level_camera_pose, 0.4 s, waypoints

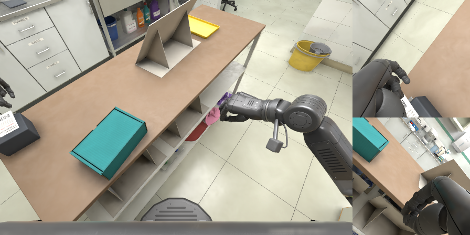R 165 460 319, -19 94 28, -81 -31 50, 0, tips 15 42 124, 23 51 125, 6 50 125, -10 41 60, -22 41 55. L -613 472 403, 18 96 -22, 50 -28 -82, 41, tips 15 -8 119, 15 -84 118, 6 -43 75, -10 -41 66, -21 -39 60. Base. Head 0 55. Camera 1454, 0 82 57, 100 0 0
R541615330481594528419469550000t500500500i500500500m500500500r500500500l500500500 L347618351518596478550472418041t500500500i500500500m500500500r500500500l500500500 B500500500 E500500

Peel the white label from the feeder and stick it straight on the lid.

Rt500504499i500498500m500499500r500500499l501499499 L330619342523594475564466431027t500492493i501507494m500500499r500500499l500500499
